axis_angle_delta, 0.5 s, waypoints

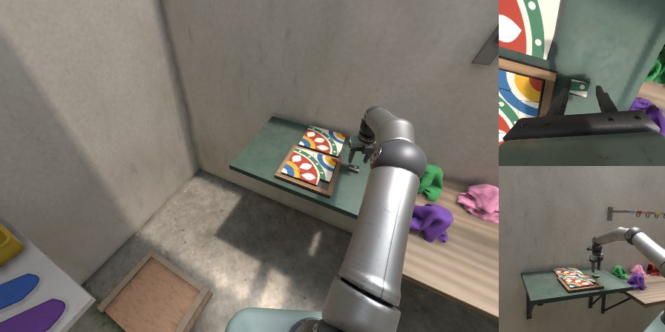R 698 -288 57, 5 -9 -99, -7 -99 9, 53. Camera 14 154 664, 72 4 -70, 5 -100 0

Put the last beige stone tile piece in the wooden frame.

position: -0.1 0.1 -1.5; rotation: 0.31 0.11 -0.94 18.3
